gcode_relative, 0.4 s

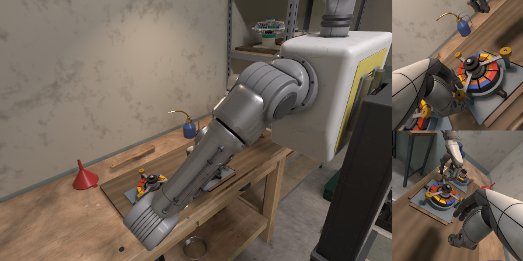R 512 -116 171, 0 0 -100, 9 100 0, 40, tips 14 22 134, 25 79 136, 6 79 135, -11 44 71. L 417 132 104, -1 -1 -100, -97 25 1, 28, tips 15 -28 134, 26 -72 136, 7 -73 135, -11 -43 71. Base. Camera -173 654 709, 67 -58 -47, -67 -74 -4

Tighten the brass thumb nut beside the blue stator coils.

T1 G91 G1 X0.2 Y-1.1 Z-0.2 A0.0 B0.0 C0.0 S39.8
T2 G91 G1 X-0.6 Y-1.0 Z0.7 A0.0 B0.1 C10.6 S27.9
